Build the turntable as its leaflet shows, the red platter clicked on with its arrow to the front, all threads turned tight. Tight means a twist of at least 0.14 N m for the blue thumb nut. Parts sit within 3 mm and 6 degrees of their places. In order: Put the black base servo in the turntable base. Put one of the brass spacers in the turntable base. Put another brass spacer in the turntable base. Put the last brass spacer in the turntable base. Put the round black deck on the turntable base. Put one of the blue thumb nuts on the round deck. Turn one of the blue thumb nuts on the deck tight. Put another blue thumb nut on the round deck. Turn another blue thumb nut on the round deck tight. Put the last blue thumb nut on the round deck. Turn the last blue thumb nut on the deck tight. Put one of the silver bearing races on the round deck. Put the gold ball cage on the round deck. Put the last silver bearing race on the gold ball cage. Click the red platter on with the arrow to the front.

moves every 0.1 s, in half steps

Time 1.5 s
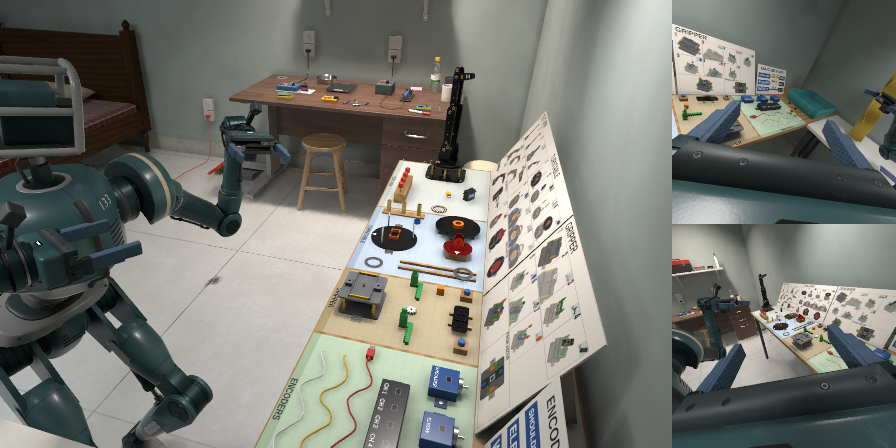C529 R419601418572506569570491429110e342659358 L462613528548507412414482452110e420682579

hold
R500496500 L500496500
R500486500e500486500 L500486500e500486500
R500474500e499474502 L500474500e498474499
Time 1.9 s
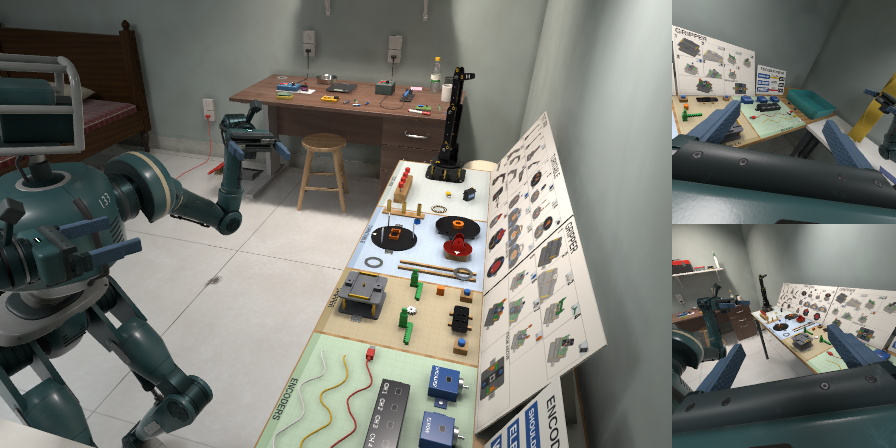C529 R419598418572506569570491429110e343658358 L462611528548507412414482452110e420681579

R500462500e500462500 L500462500e498462499
R500454500e503454499 L500454500e502454504
R500450500e504452498 L500450500e506450506
R500456500e503456499 L500456500e503456502
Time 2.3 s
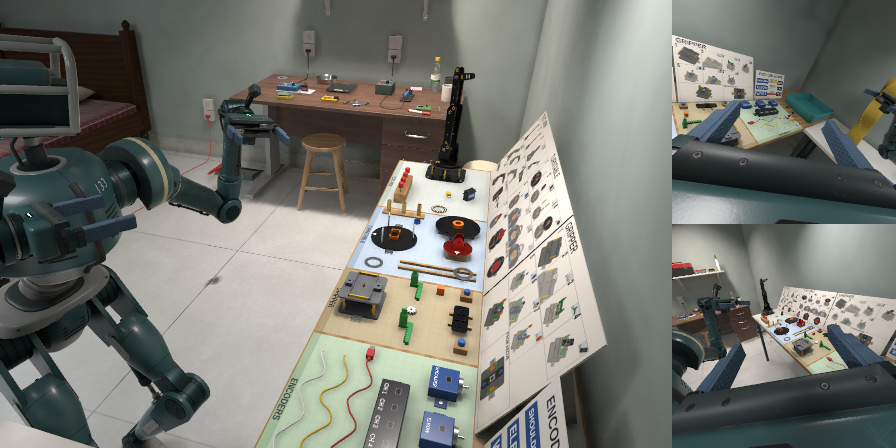C529 R419588418572506569570491429110e343648358 L462601528548507412414482452110e421671580

R500460500e500460500 L500460500e500460500
R500460500e500460500 L500460500e500460500
R500460500e500460500 L500460500e500460500
R500460500e500460500 L500460500e500460500
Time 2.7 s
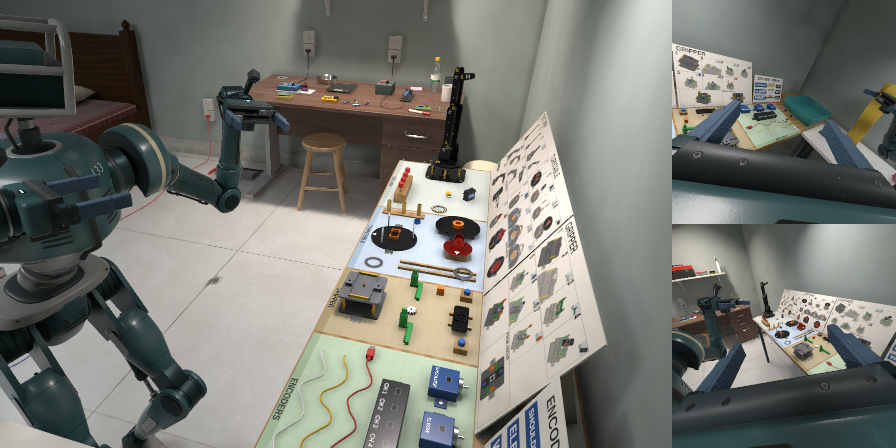C529 R419579418572506569570491429110e343639358 L462592528548507412414482452110e421662580

R500460500e500460500 L500460500e500460500
R500462500e500462500 L500462500e500462500
R500464500e499464502 L500464500e498464499
R500462500e499462502 L500462500e498462499
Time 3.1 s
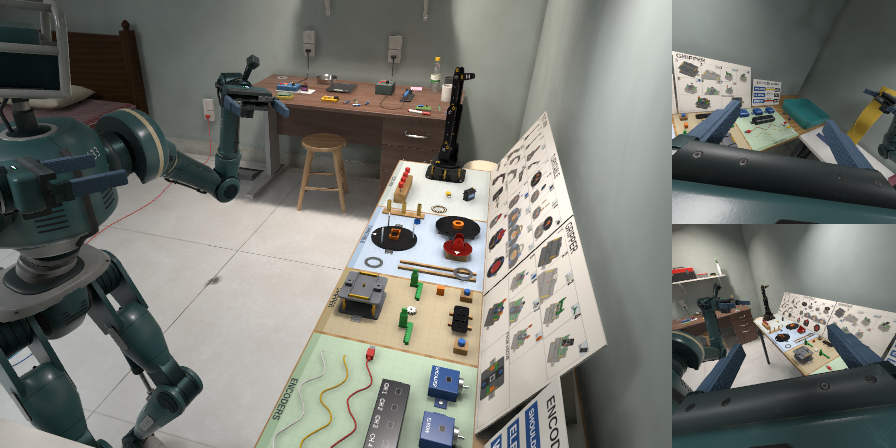C529 R419571418572506569570491429110e343631358 L462583528548507412414482452110e421654580

R500460500e500460500 L500460500e499460497
R500462500e497462501 L500462500e498462496
R500474500e492470502 L500472500e495472493
R500486500e493482500 L500486500e496484495
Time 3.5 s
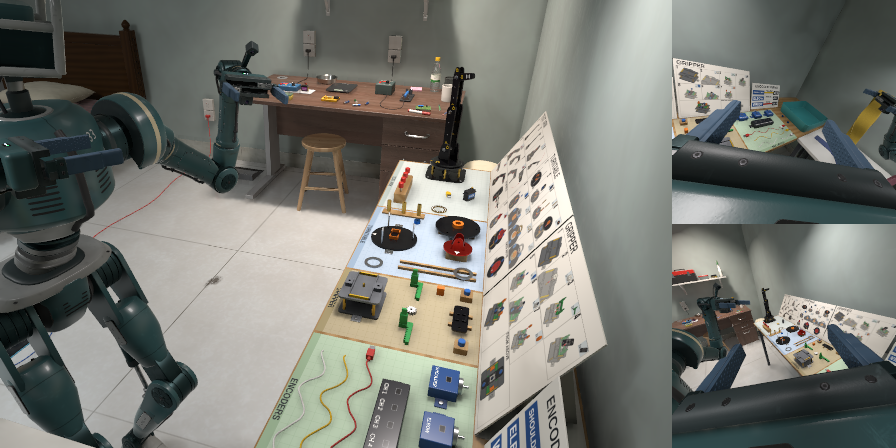C529 R419563418572506569570491429110e343622358 L462576528548507412414482452110e420646579

hold
hold
hold
hold
L500498500
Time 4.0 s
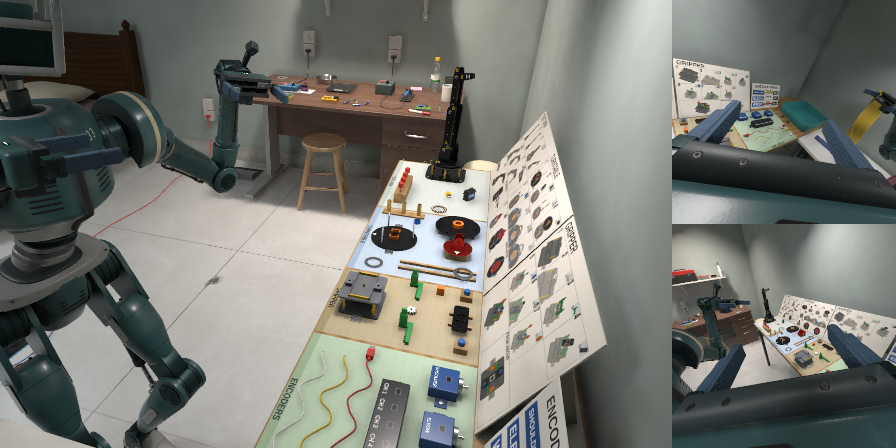C529 R419563418572506569570491429110e342622358 L462576528548507412414482452110e420645579

B501502500
B501504501
B502507502
B503509502
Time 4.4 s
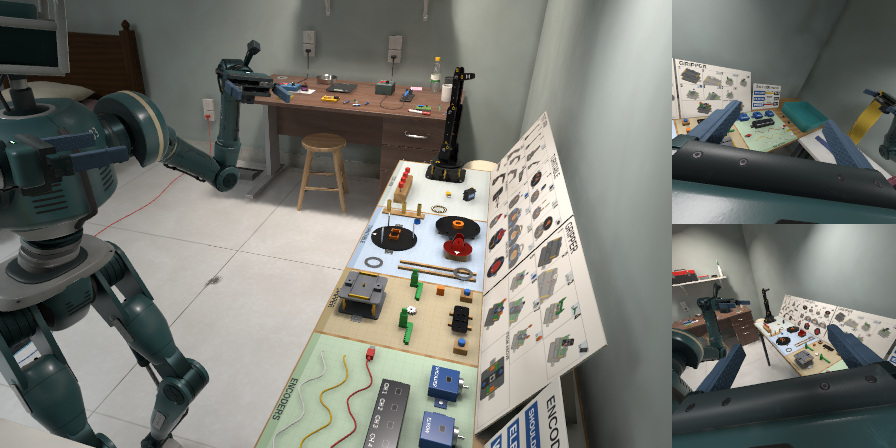C529 R421563420572506570570491429110e344622359 L463576530548507413414482452110e421645580

B504511502
B504513502
B505515503
B505517503
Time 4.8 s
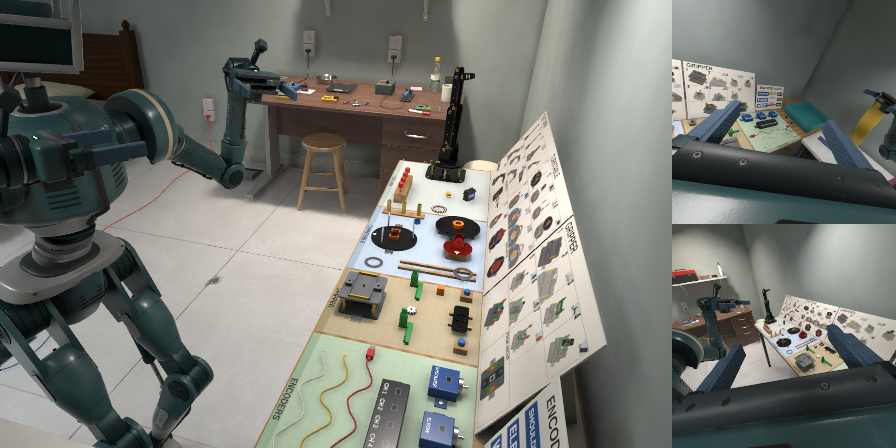C529 R426563425571506570570491430110e349622363 L467576535549507413415482451110e425645585

B506520504
B507522504
B507523504
B508525504
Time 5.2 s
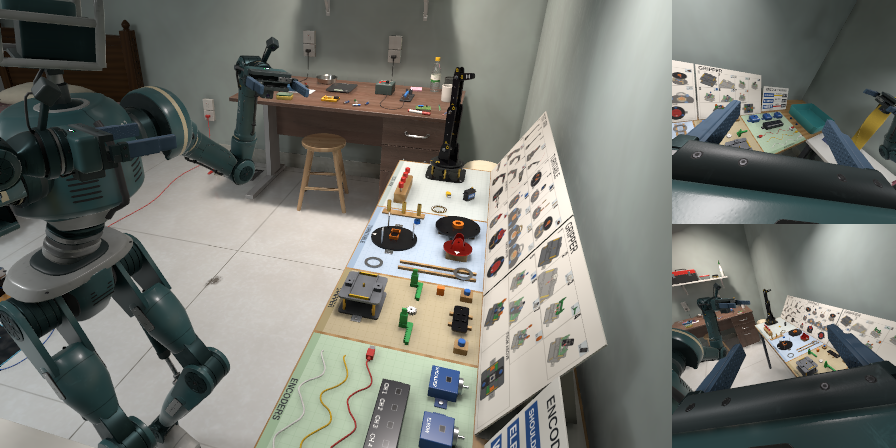C529 R434563433570506571571491430110e357622370 L474576544550507413415482450110e431645592

B509527505
B509528506
B509529506
B510531506
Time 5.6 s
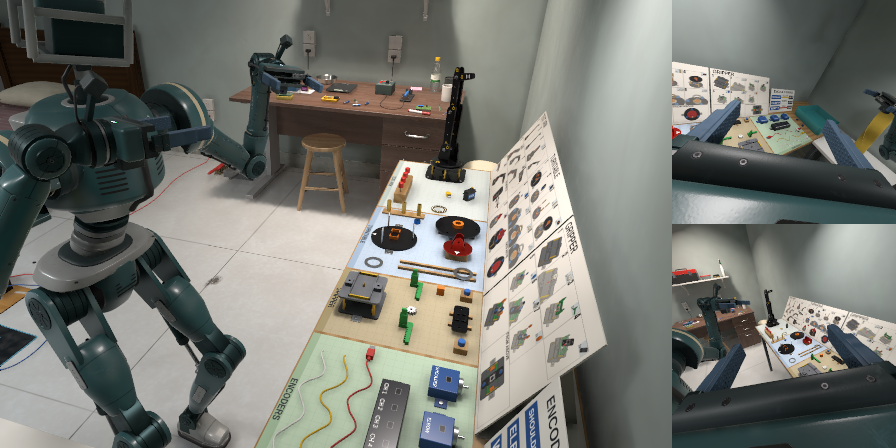C529 R444563444569506572572491432110e369622379 L483576555551507414416482448110e438645603

B510533506
B510534506
B511535506
B512536507
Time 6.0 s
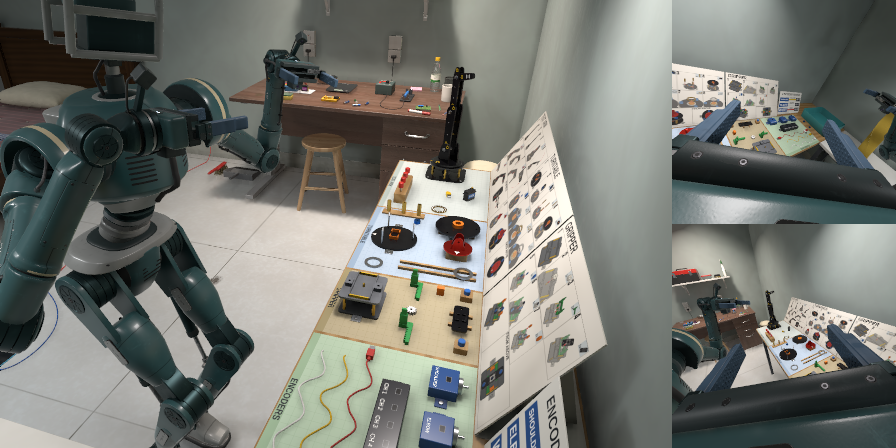C529 R457563457568506573574491433110e382622391 L493576569553507415417482447110e447645616

B512537507
B512538507
B512539507
B512539508
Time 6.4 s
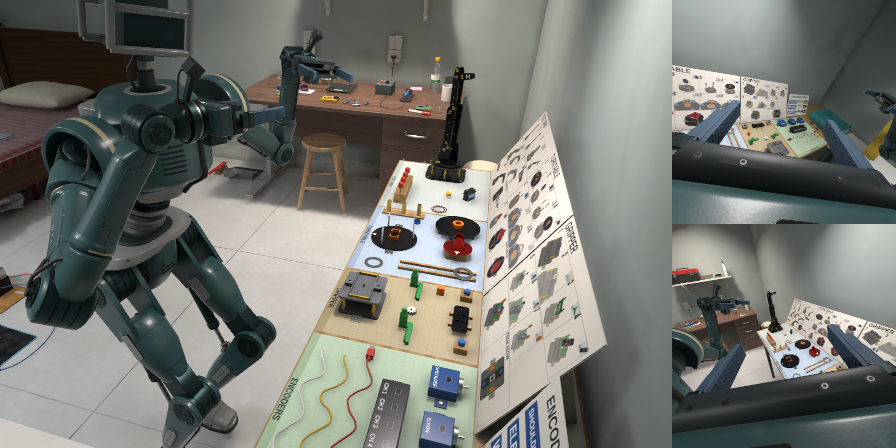C529 R470563472566506575575491435110e397622404 L504576585555507417418482445110e457645630

B512539508
B512539508
B512540507
B513540507
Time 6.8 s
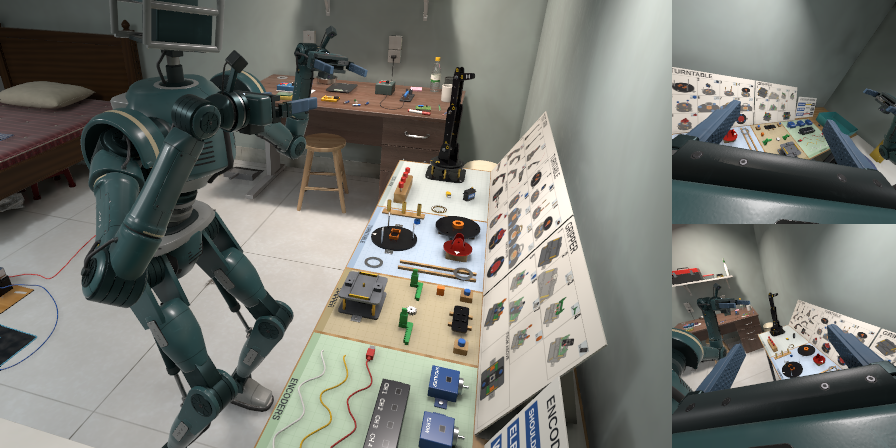C529 R484563487564506576577491436110e412622418 L514576601557507418420482443110e467645645

B513540507
B512539508
B512540508
B512539507
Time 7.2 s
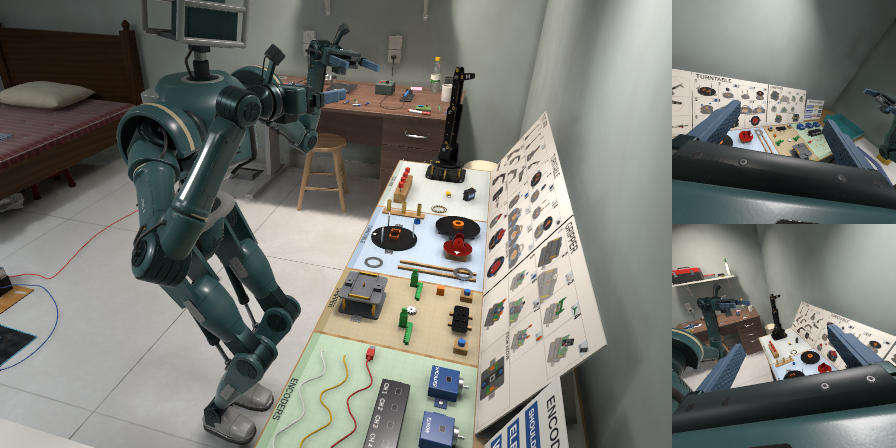C529 R497563504562506578578491438110e427622432 L525576618559507419421482441110e476645661

B512538507
B512537507
B512537507
B511536507
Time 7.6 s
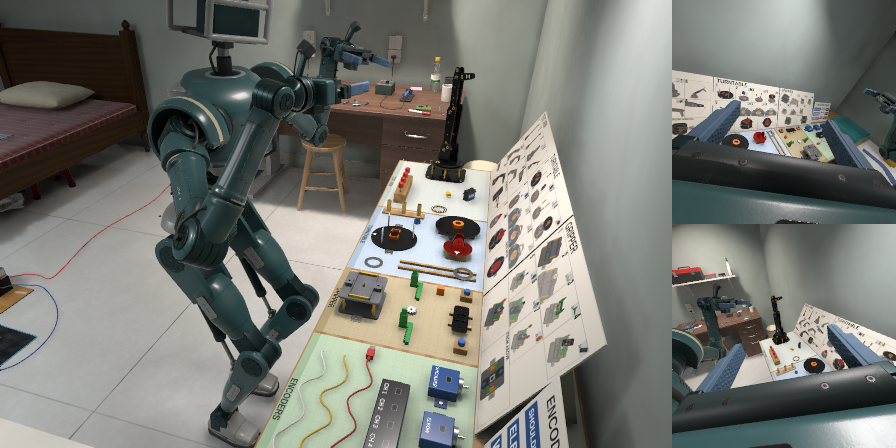C529 R509563519561506579579491440110e441622446 L535576634560507420422482440110e485645676

B511535507
B511534506
B510532506
B510531506
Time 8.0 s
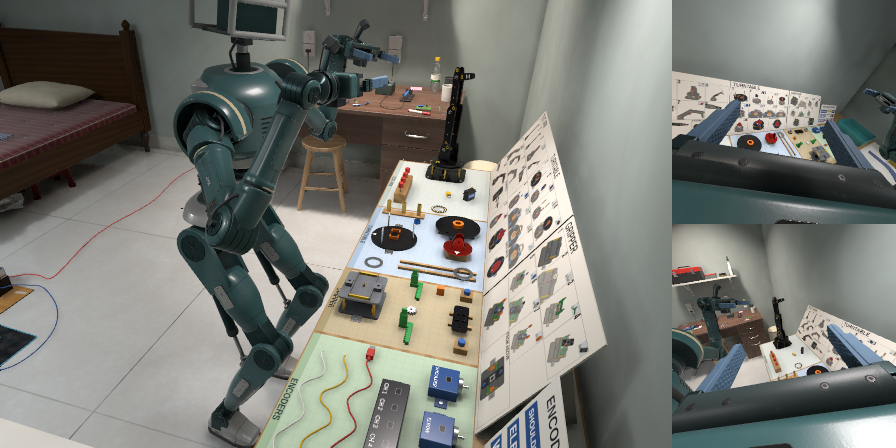C529 R520563533559506580581491442110e453622459 L543576648562507422424482438110e493645689

B509529506
B509528505
B508527505
B508525505
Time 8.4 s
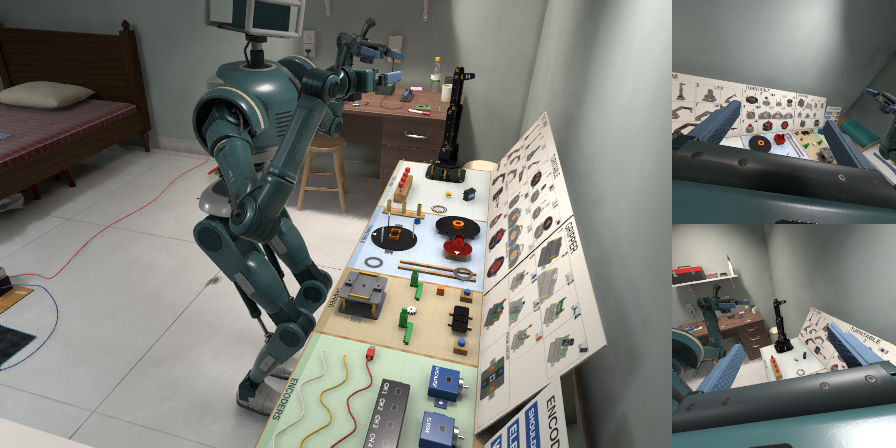C529 R528563545558506581582491443110e463622470 L550576660563507423425482437110e499645701

B507522504
B507521504
B506519504
B505517503
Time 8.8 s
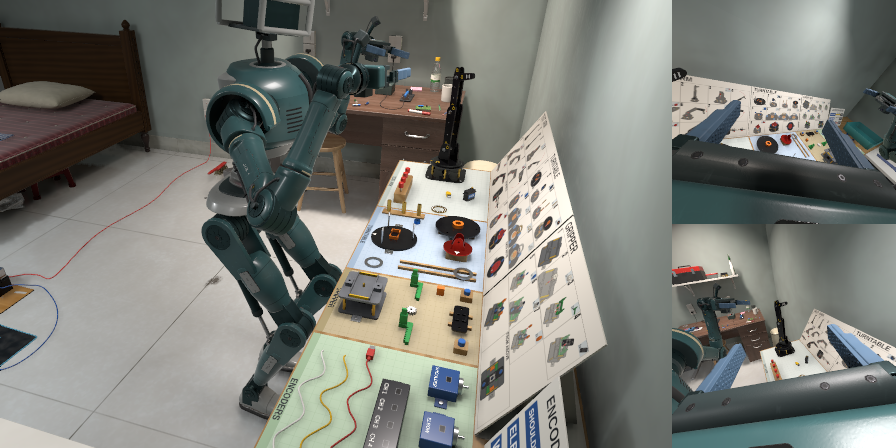C529 R534563553557506582582491444110e470622478 L554576669564507423425482436110e503645710

B505515502
B504513502
B503510502
B503508502
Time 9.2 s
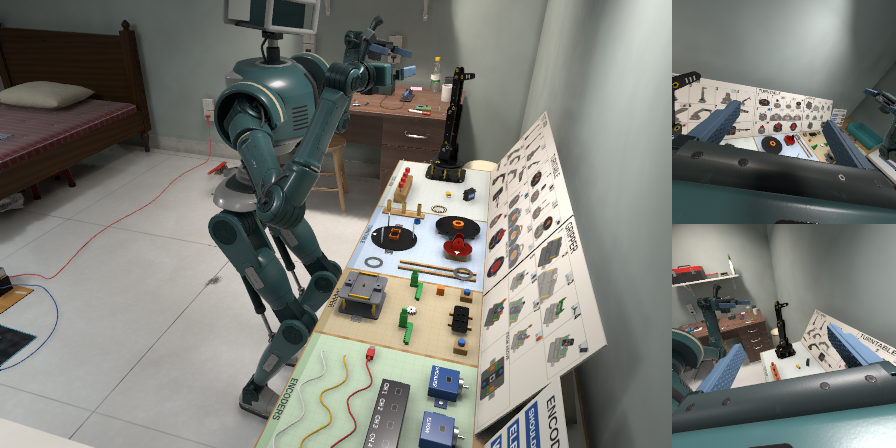C529 R538563558556506582583491444110e474622483 L557576675564507424426482436110e506645715

B502506502
B501504501
hold
hold
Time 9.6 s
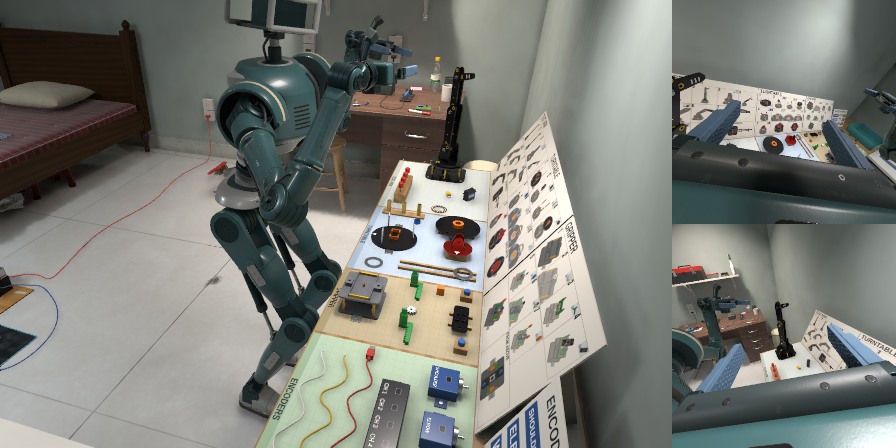C529 R538563560556506583583491445110e476622485 L558576676565507424426482435110e507645717

hold
hold
hold
L513514494501494505460
L530530485503486511460
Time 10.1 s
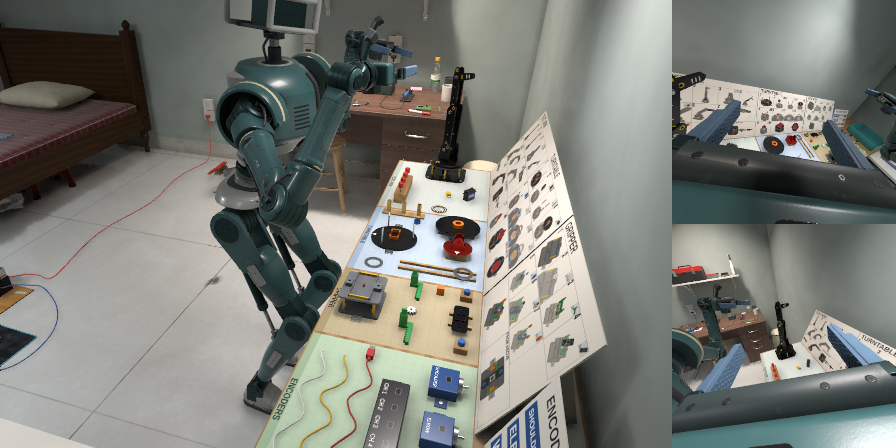C529 R538563560556506583583491445110e476622485 L559577675566509425427481434108e506645717

L544546477504480516460
L552556474504476521460
L555560472503474523460
L556562470505472524460
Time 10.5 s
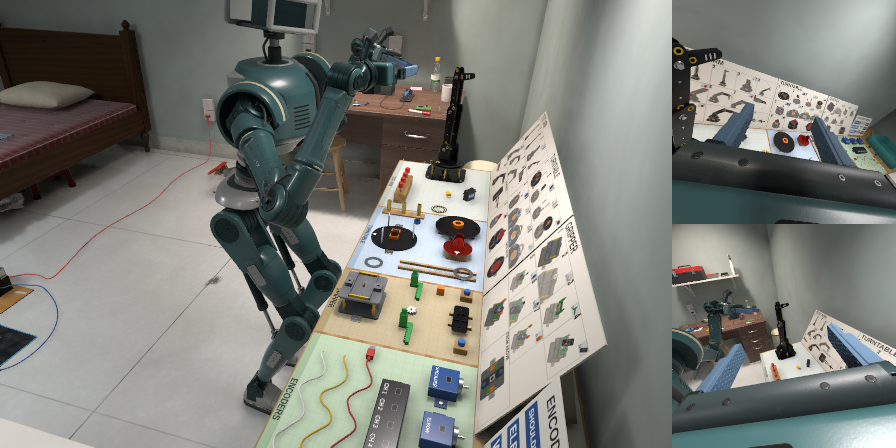C529 R538563560556506583583491445110e476622485 L570588670575521438443473422072e502646718

L557564468507470525464
L556564470506470522500
L556564470506472522500
L556564470505472524500
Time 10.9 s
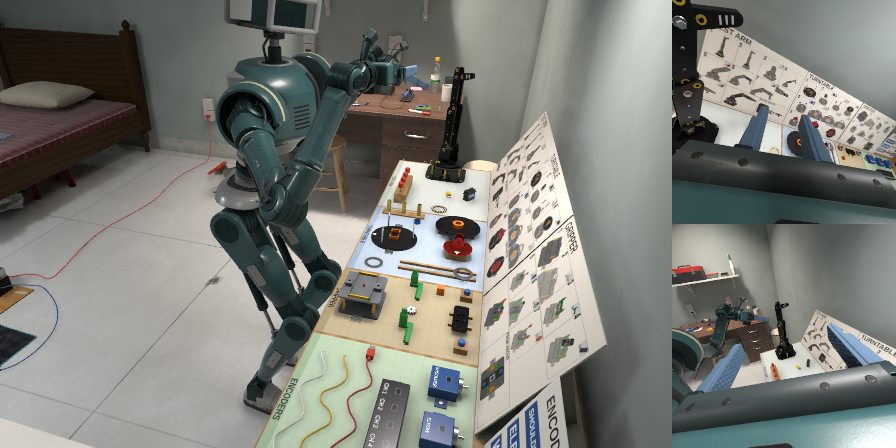C529 R538563560556506583583491445110e476622485 L582603663582538456467469411037e504639723

L556562470504472525500e549440519
L555562472505470524500e565454499
L553564475505470524500e574476476
L553564475505470524500e578500453
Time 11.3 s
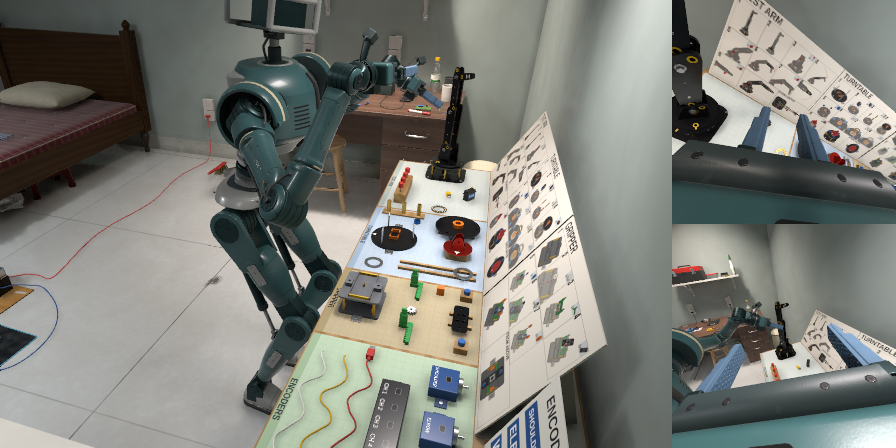C529 R538563560556506583583491444110e476622485 L594617656581554476492469405036e517629723

L554564474505470524500
L554562471505472524500
L552564470504472525500e564512429
L549564468504472525500e560490440
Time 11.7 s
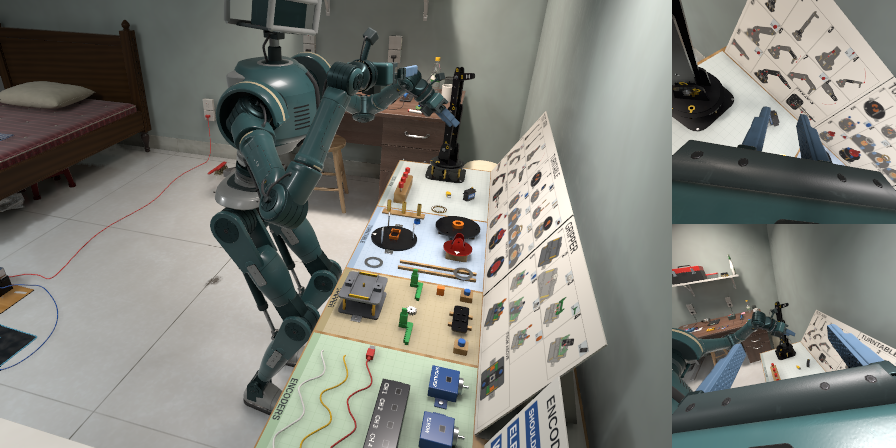C529 R539563560556506583583491445110e476622485 L606631650572569495519474405036e533633708

L548562470505472524500e558474448
L547558471505472524500e554468450
L536550477505472524500e547468451
L525544484505474524500e539468456
